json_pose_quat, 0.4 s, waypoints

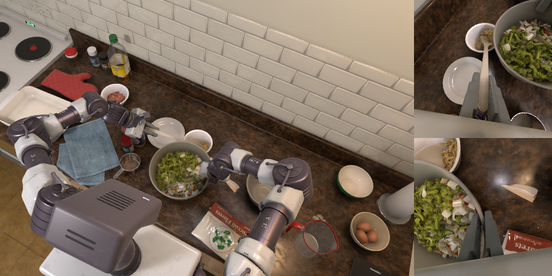R 505 4 91, 20 20 -96, 28 -95 -14, 10. L 553 281 138, 38 -56 -74, -92 -27 -27, 15. Camera 24 -150 1223, 48 19 -86, 46 -89 6
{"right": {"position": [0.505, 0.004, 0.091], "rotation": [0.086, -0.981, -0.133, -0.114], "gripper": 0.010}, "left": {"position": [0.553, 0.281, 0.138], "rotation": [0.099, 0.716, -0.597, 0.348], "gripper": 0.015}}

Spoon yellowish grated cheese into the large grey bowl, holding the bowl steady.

{"right": {"position": [0.506, 0.004, 0.091], "rotation": [0.079, -0.981, -0.132, -0.116], "gripper": 0.000}, "left": {"position": [0.551, 0.280, 0.127], "rotation": [0.258, 0.827, -0.410, 0.285], "gripper": 0.000}}
